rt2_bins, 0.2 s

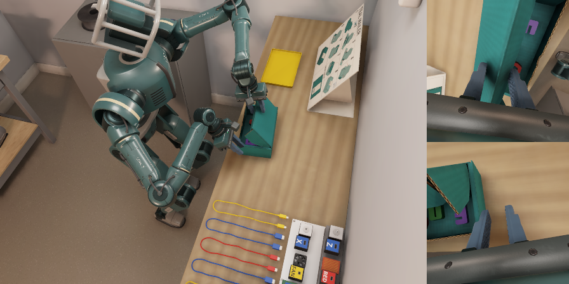R 459 -111 99, 57 7 -82, 15 -99 2, 23. L 483 51 149, 26 2 -97, -96 -12 -26, 34. Base. Camera 703 -815 1198, -26 52 -81, 94 33 -9

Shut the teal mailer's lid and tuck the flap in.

0 134 104 144 99 105 175 186 117 127 115 133 91 127 180 128 128 128
